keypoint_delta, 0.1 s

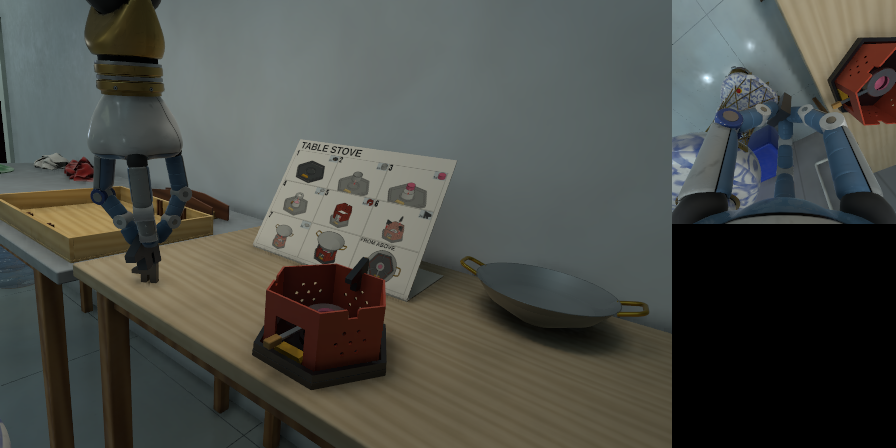R -198 139 426, 4 99 10, 99 -3 -12, 8, tips 0 -16 147, 6 7 144, -8 7 143. Base. Camera 312, 2 24 97, 100 -10 0

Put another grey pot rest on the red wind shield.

R508498500508501493492500502t500511495i496492496m504495497
